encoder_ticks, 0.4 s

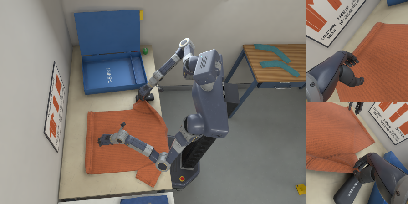R joints 83 74 -133 109 47 -21 13, 366 -237 869, 0 0 -100, 80 60 0, 0, tips 17 46 121, 22 62 125, 4 60 125, -12 57 122, -27 59 109. L joints 37 32 -57 79 21 -61 11, 576 173 884, 0 0 -100, -98 17 0, 52, tips 15 -15 125, 21 -81 126, 4 -82 125, -12 -81 122, -28 -83 109. Torso joints 677. Base. Camera 353 805 2462, -3 -54 -84, -99 -9 10
2991,2895,530,3285,2582,1813,2196,0,17,46,121,22,62,125,4,60,125,-12,57,122,-27,59,109,2473,2412,1394,2951,2283,1358,2169,52,15,-15,125,21,-81,126,4,-82,125,-12,-81,122,-28,-83,109,677,0,0,2048

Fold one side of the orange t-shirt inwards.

2991,2895,530,3285,2583,1813,2196,0,18,64,111,21,46,119,5,54,122,-12,57,122,-27,59,109,2454,2425,1404,2927,2270,1368,2194,51,15,-13,125,21,-80,126,4,-80,125,-12,-81,122,-28,-83,109,677,0,0,2048
